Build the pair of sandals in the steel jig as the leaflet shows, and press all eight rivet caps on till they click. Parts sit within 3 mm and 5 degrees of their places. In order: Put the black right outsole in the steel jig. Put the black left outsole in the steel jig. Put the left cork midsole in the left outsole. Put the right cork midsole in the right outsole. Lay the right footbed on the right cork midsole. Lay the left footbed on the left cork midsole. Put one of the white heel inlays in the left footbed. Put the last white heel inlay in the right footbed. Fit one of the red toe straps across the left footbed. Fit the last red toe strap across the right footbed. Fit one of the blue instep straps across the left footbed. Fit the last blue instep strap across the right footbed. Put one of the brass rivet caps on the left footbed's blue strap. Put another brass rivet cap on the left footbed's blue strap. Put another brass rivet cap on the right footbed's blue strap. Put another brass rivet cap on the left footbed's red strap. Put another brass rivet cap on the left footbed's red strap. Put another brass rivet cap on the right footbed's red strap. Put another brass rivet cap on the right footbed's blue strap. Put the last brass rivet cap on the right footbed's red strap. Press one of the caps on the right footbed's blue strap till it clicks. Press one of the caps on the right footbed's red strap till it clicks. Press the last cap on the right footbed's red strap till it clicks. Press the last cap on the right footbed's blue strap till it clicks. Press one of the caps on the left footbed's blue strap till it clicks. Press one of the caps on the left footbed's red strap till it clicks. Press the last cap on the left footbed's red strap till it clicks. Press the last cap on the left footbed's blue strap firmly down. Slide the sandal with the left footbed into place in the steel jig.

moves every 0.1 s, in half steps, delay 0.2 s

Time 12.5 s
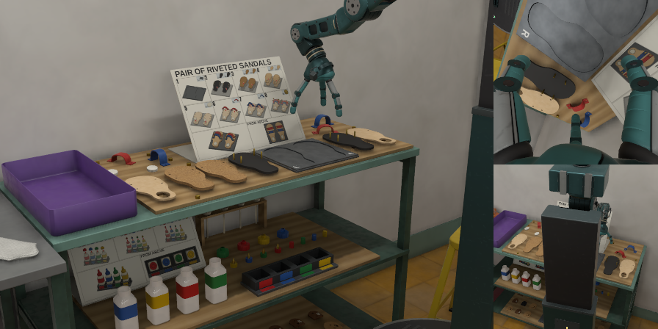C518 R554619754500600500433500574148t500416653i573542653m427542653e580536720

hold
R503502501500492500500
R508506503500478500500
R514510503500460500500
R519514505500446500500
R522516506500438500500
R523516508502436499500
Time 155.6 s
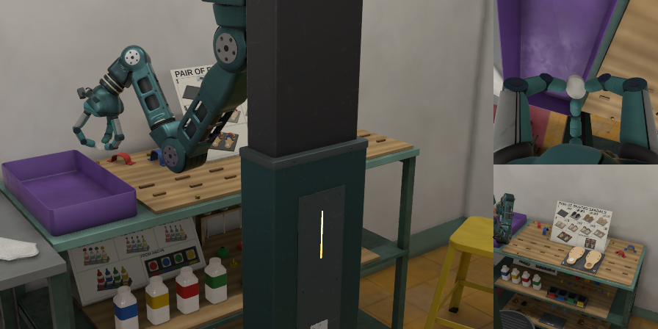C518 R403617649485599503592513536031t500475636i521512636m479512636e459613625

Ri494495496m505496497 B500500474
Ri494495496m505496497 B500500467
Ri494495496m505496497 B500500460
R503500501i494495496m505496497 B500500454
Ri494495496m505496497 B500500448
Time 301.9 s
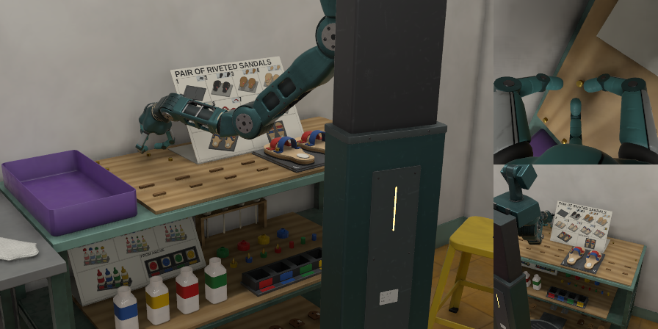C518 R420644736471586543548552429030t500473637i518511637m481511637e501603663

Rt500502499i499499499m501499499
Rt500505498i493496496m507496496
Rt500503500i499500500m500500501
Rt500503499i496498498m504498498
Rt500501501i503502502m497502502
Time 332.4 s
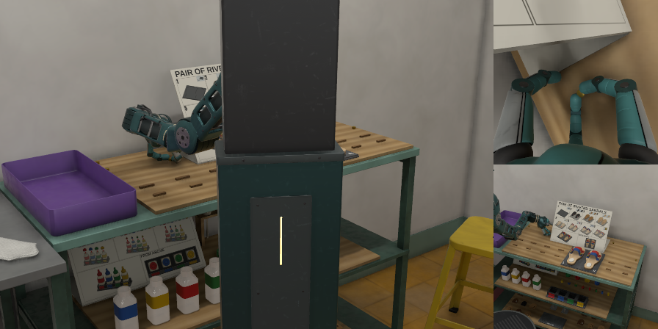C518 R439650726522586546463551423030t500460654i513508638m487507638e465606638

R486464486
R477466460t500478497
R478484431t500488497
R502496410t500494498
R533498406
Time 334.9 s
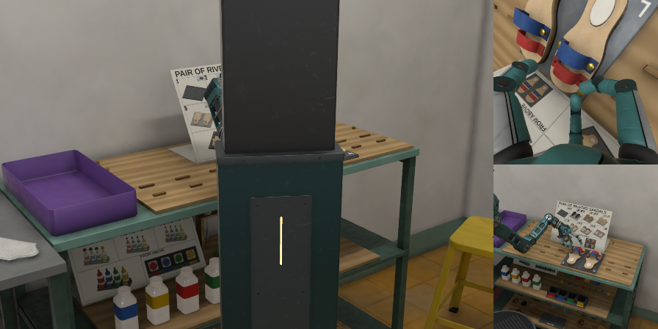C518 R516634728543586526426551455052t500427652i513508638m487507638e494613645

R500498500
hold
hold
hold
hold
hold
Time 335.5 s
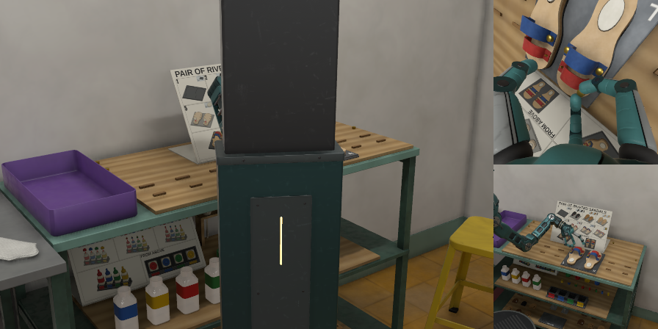C518 R517634730544586526426551456052t500427652i513508638m487507638e494613645

R497514499
R496530500
R498536501
R500532500
R500524500
R500514500
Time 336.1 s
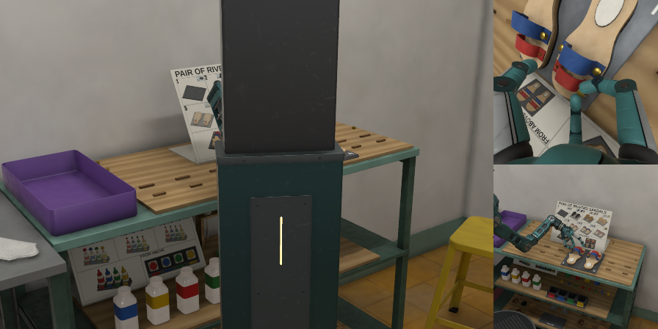C518 R517639730544586526426551456052t500427652i513508638m487507638e494613644

R500506500
hold
R500502500
hold
hold
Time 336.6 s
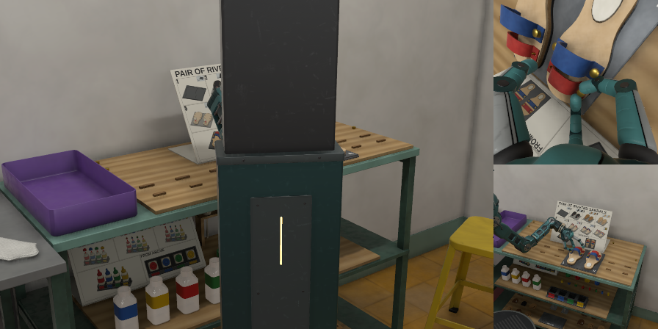C518 R517642730544586527426551456052t500427652i513508638m487507638e494614644

Ri499499499
hold
hold
hold
hold
hold
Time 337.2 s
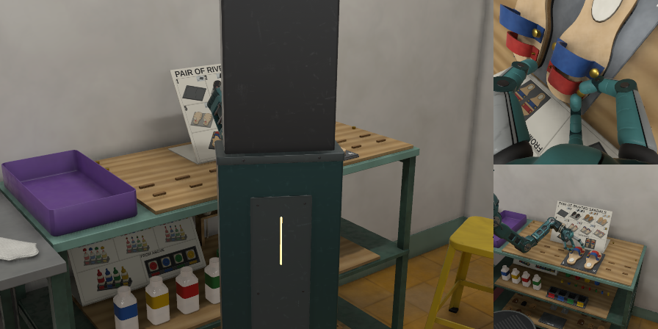C518 R517642730544586526426551456052t500427652i513508638m487507638e494614644

hold
Ri501501500m499501500
hold
Ri502501501m498501501
Ri502501501m498501501
hold
Ri502501501m498501501
Rt500499500i502501501m498501501
Ri502501501m498501501
Ri502501501m498501501
Rt500500501i502501501m498501501
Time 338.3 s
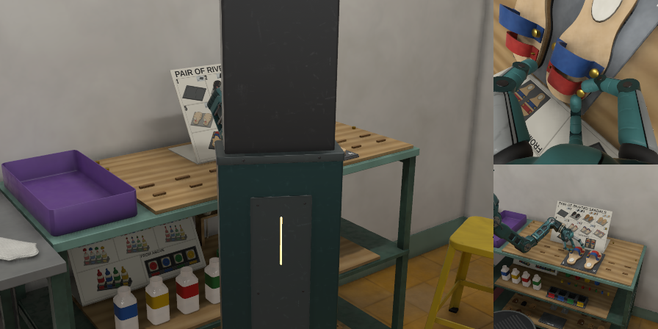C518 R517642730544586526426551456059t500426652i517510639m483510639e494614644

Ri502501501m498501501
Ri502501501m498501501
R500498500t500497500i514508506m486508506
R500486500i514508506m485508506
R500474500i515509505m485509505
R502460499i515509504m484509503
R504450498i516509503m484509502
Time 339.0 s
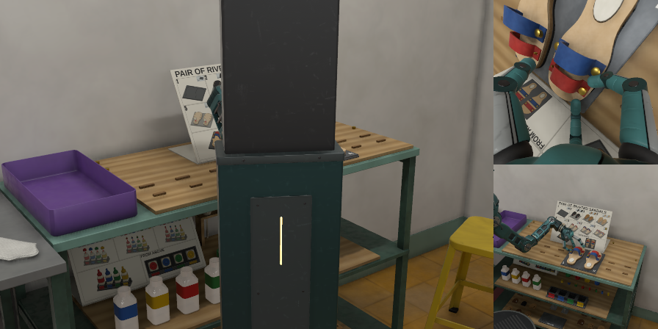C518 R516639730544586527426551456081t500423653i529517645m468518646e494613644

R506452498t500499500i516509502m484509501
R504462498t500498500i516509501m484509500
R500480500t500498500i516509500m484509499
R498494501t500498500i516510498m483510497
Ri517510497m484509497
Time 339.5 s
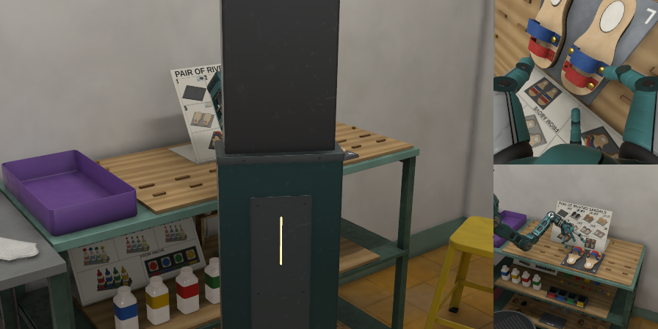C518 R517629729544586526426551456120t500421653i553530648m444532648e494612647

Rt500500499i515509497m488507497
R497500497t500512500i492495505m511494506
R480500489500498504500t500518500i477487507m524486507
R460502477497496510500i479488506
R438504465496496517500t500506500i486492502m515491502
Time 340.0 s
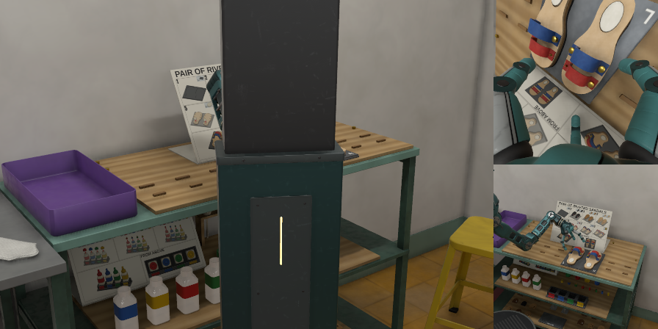C518 R515629729543586527426550456119t500431653i558534651m441534650e493612646

R422504457496494521500i489494500m511493501
R410506450497494523500t500501500i490494498m511494498
R409506447495494524500t500505499i490494493m510494493
R410506448495492524500t500510500i490494489m510494489
R409506451495492526500t500513500i489494487m511494487
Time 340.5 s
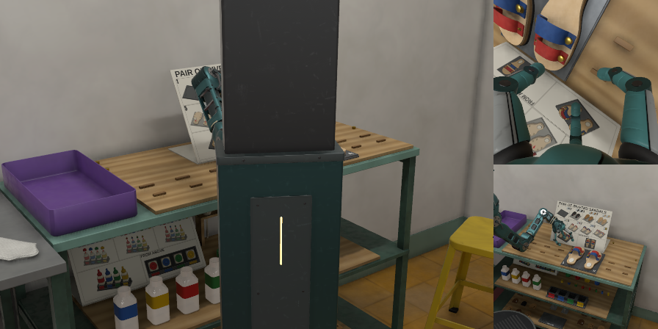C518 R495631717526593526420535451081t500439653i537521650m463521650e488615640

R406506454495494526500t500512500i490494491m510494491
R403506458495494526500t500512495i491495495m509495495
R401506465495492524500t500512490i492495498m508495498
R401506469497492523500t500511487m505497500
R399504475497492523500t500512489i496497500m504497500
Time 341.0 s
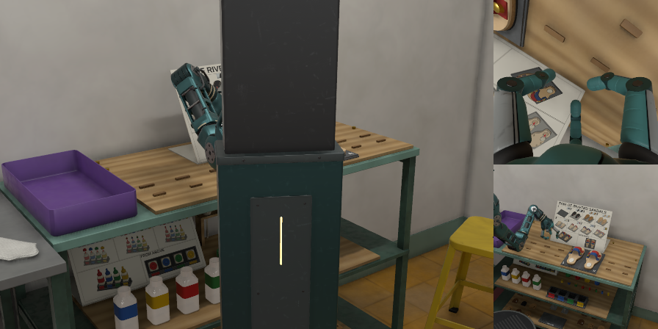C518 R469633706503597524418516445043t500460647i522513637m478513637e482616635

R397506480497494523500t500510494i497498500m503498500
R395506487497494523500t500508498
R395506491498494522500t500506499
R396504495498494522500t500505500
R395504498498494522500t500502499i498499499m502499499
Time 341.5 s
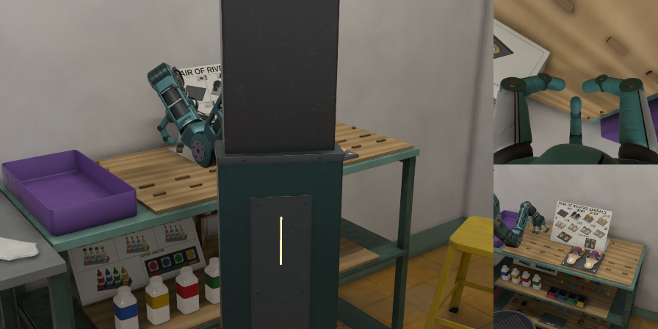C518 R441634701482596521420499440026t500475637i517510636m483510636e474613635

R396506500500492522500t500506497i493496495m508496495
R394506500500494522500t500501500i499500500m501500500
R396506500500494522500t500504499i496498498m504498498
R397508501500494522500t500500502i504502503m496502503
R405520500499494520500
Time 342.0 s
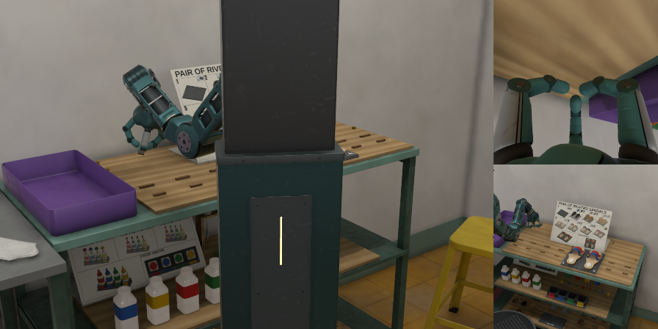C518 R410636701462591519426482435016t500481635i513507634m487507634e464606636

R418528499501496517500
R444534499501496513500
R472532501501498508500
R492522501
hold
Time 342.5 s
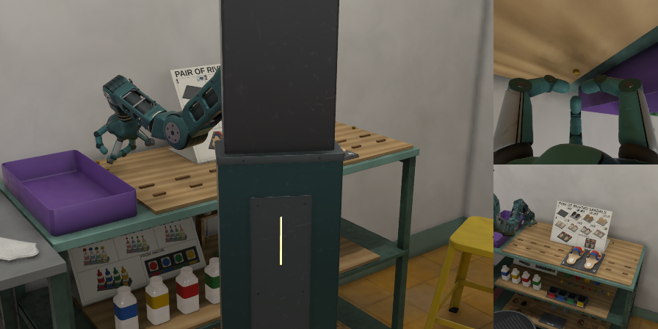C518 R395642701452586517430474433022t500480637i516510636m484509637e459602637

hold
hold
hold
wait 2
R493512503
R485526506
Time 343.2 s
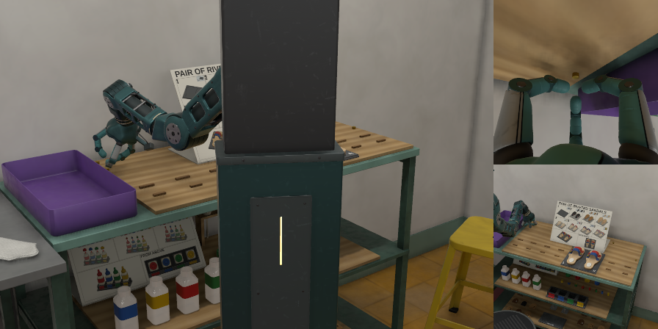C518 R395643701451586518430474433022t500480637i517510636m484509637e459602636

R483528507
R485524506
R490516502
R494510500
hold
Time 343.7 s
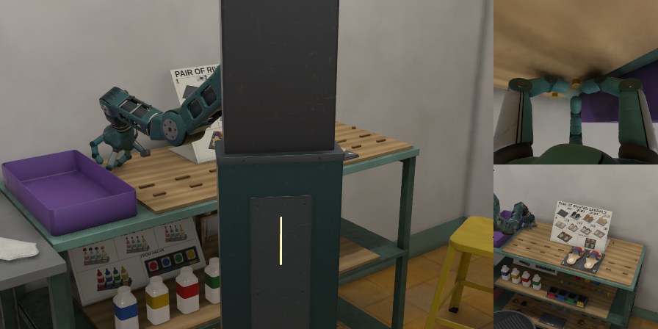C518 R391650702452586517431474433022t500480637i517510637m484509637e457600637

hold
Rt500504500i498499500m503498500
Rt500506500i496498500m505497500
Ri496497500
Rt500502498i497498498m503498498
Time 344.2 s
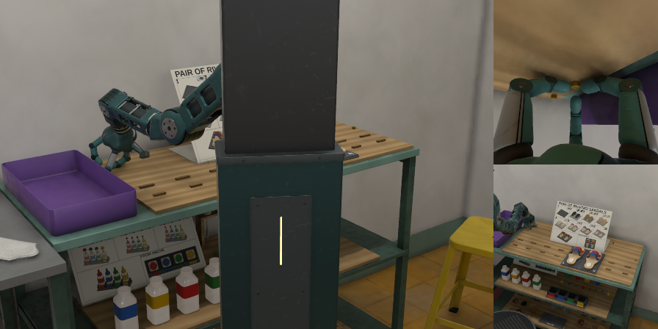C518 R391650702451586517431474433017t500484637i515509637m486508637e457599638

Rt500503497i494497496m505497496
Rt500504497m505497496
Rt500503498i496498497m502499498
hold
hold
